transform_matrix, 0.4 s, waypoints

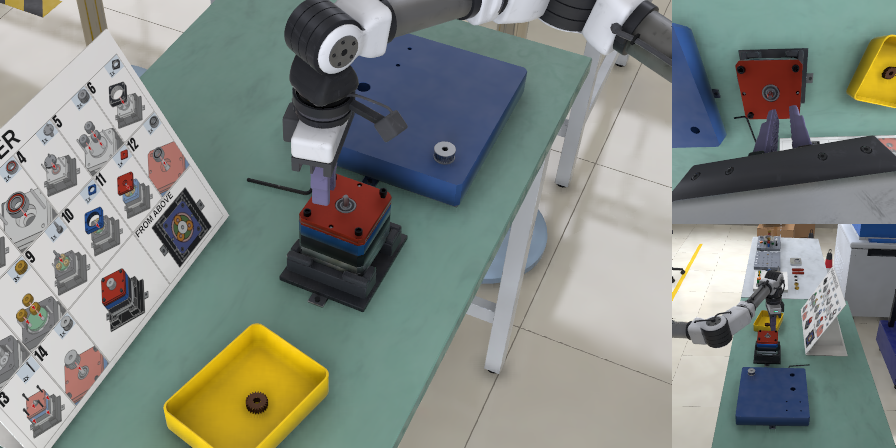R 726 271 141, -1 1 -100, -36 93 1, 17. Camera 203 979 1024, 39 -55 -73, -81 -59 1
matrix: -0.931 -0.365 -0.005 0.726 -0.365 0.931 0.009 0.271 0.002 0.010 -1.000 0.141; gripper: 0.017

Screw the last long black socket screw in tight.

matrix: -0.317 -0.948 -0.001 0.703 -0.948 0.317 0.008 0.240 -0.007 0.004 -1.000 0.141
